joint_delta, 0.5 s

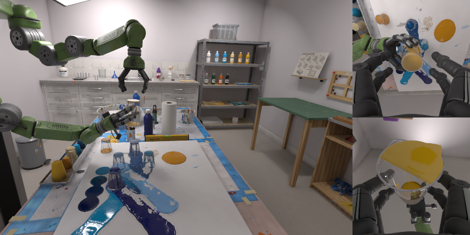R joints -20 -12 35 51 14 60 -143, 626 -100 302, 88 -9 47, 13 99 -6, 58, tips 19 -38 146, 18 36 146, -18 36 146, -18 -38 146. L joints -24 63 31 16 128 144 -38, 632 -72 403, -4 -6 -100, 99 -13 -4, 74, tips 19 45 146, 18 -45 147, -18 -45 147, -18 46 147. Torso joints 789. Base. Camera 694 -978 559, 15 94 -31, 99 -14 3

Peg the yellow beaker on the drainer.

R468520493484520521463485t500510498i500485497m500484497r500516497 L500491506505501500501501t500500500i500500500m500500500r500500500 B500500500
